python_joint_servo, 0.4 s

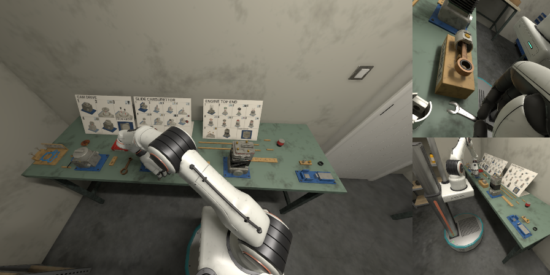R joints -57 54 71 -46 115 132, 390 417 872, -2 -5 -100, -35 -94 6, 0, tips 24 52 155, 26 76 157, 9 63 94, -15 59 84, -31 58 76. Torso joints 569. Base. Head 3 49. Camera 18 164 1632, 65 3 -76, 5 -100 0
arm.servo_j([-0.999, 0.948, 1.245, -0.805, 2.003, 2.304])
arm.gripper.move(0.000)
arm.move_thumb(0.024, 0.052, 0.155)
arm.move_index(0.026, 0.076, 0.157)
arm.move_middle(0.009, 0.063, 0.094)
arm.move_ring(-0.015, 0.059, 0.084)
arm.move_little(-0.031, 0.058, 0.076)
torso.move(0.569)
base.move(0.000, 0.000, 0.000)
head.move(0.054, 0.863)

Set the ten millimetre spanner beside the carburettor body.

arm.servo_j([-1.023, 1.050, 1.224, -0.751, 1.883, 2.354])
arm.move_thumb(0.025, 0.054, 0.153)
arm.move_index(0.027, 0.073, 0.155)
arm.move_middle(0.009, 0.063, 0.095)
arm.move_ring(-0.014, 0.059, 0.084)
arm.move_little(-0.030, 0.058, 0.076)
head.move(0.056, 0.864)
